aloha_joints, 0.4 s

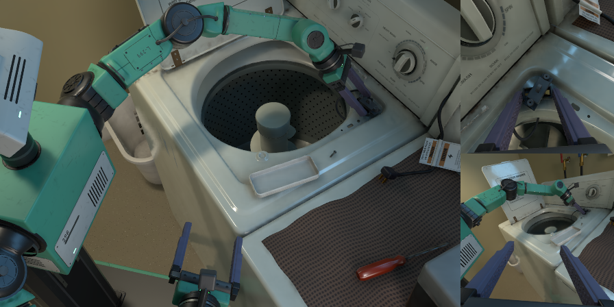R joints 43 41 -25 94 -56 84 -40, 406 -40 181, -16 95 -27, 94 6 -33, 80. L joints -64 122 25 50 -24 38 -43, 623 477 5, 60 -4 -80, -6 -100 0, 52. Torso joints 706. Camera 614 -422 979, -22 56 -80, 96 25 -9
[-1.122, 2.136, 0.439, 0.878, -0.411, 0.655, -0.748, 0.65, 0.745, 0.722, -0.444, 1.647, -0.979, 1.468, -0.705, 1.00, 0.706]

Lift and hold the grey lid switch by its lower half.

[-1.038, 2.157, 0.357, 0.892, -0.383, 0.680, -0.738, 0.57, 0.783, 0.685, -0.498, 1.655, -1.057, 1.408, -0.678, 0.91, 0.706]
